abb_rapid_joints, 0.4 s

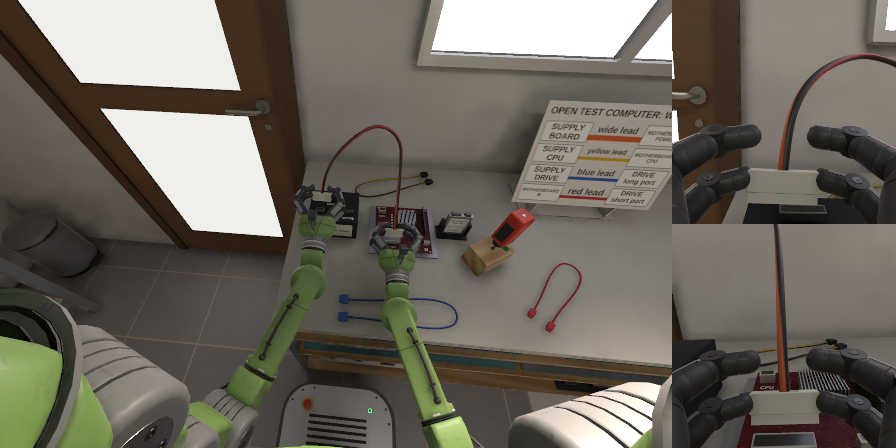R joints -18 -13 -4 103 72 22 7, 568 -121 945, 100 -1 0, -1 -100 0, 31, tips 18 -23 130, 18 23 130, -18 31 132, -18 -31 132. L joints -21 -13 9 99 70 24 5, 606 91 1039, 98 -1 17, -1 -100 0, 31, tips 18 23 131, 18 -24 130, -18 -32 132, -18 31 132. Torso joints 750. Base. Camera 104 7 1587, 58 5 -81, 9 -100 0
T_ROB_R: MoveAbsJ [-18.3,-13.5,-3.6,103.2,72.4,22.1,7.3], vmax, fine, tool0;
T_ROB_R: g_MoveTo 30.8;
T_ROB_R: Set_thumb [18.4,-23.5,130.2];
T_ROB_R: Set_index [18.4,23.3,130.4];
T_ROB_R: Set_middle [-18.4,31.4,131.9];
T_ROB_R: Set_ring [-18.4,-31.5,131.9];
T_ROB_L: MoveAbsJ [-20.8,-12.6,9.1,99.1,70.3,24.0,4.8], vmax, fine, tool0;
T_ROB_L: g_MoveTo 30.9;
T_ROB_L: Set_thumb [18.4,23.3,130.9];
T_ROB_L: Set_index [18.4,-23.7,130.2];
T_ROB_L: Set_middle [-18.4,-31.6,132.2];
T_ROB_L: Set_ring [-18.4,31.3,131.8];
Set_torso [749.9];
Set_base [0.0,0.0,0.0];

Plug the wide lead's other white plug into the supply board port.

T_ROB_R: MoveAbsJ [-18.3,-13.5,-3.6,103.2,72.3,22.1,7.4], vmax, fine, tool0;
T_ROB_R: Set_index [18.4,23.6,130.3];
T_ROB_R: Set_middle [-18.4,-3.0,113.3];
T_ROB_R: Set_ring [-18.4,3.3,112.3];
T_ROB_L: MoveAbsJ [-20.8,-12.5,9.1,99.1,70.1,24.1,4.9], vmax, fine, tool0;
T_ROB_L: g_MoveTo 31.0;
T_ROB_L: Set_thumb [18.4,23.6,131.3];
T_ROB_L: Set_index [18.4,-23.6,130.3];
T_ROB_L: Set_middle [-18.4,3.5,113.3];
T_ROB_L: Set_ring [-18.4,-3.5,113.2];
